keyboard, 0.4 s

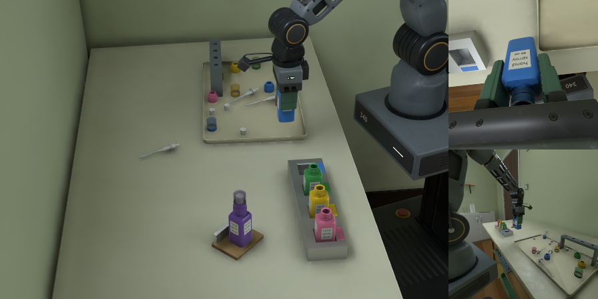R 119 939 1501, 0 100 1, -11 -1 99, 37. Base. Camera 1082, -2 58 81, 100 3 0

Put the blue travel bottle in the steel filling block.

> d27 f13 s89 e1 x10
